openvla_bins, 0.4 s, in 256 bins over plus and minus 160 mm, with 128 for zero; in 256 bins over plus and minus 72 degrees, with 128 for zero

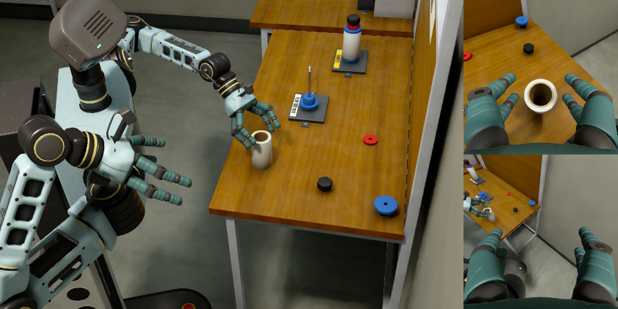R -114 27 1026, 78 22 58, 42 51 -75, 112, tips 19 -66 131, 19 66 131, -19 66 131, -19 -66 131. L 80 -56 1587, 57 82 -2, -73 50 -46, 73, tips 19 44 131, 19 -45 131, -19 -45 131, -19 45 131. Base. Camera 1156, -7 -73 -68

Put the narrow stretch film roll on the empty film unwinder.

128 128 128 128 128 128 255 128 128 128 128 128 128 128 128 128 128 128 128 130 132 130 128 128 128 102 128 122 128 128 135 128 128 131 128 128 124 128 128 128 128
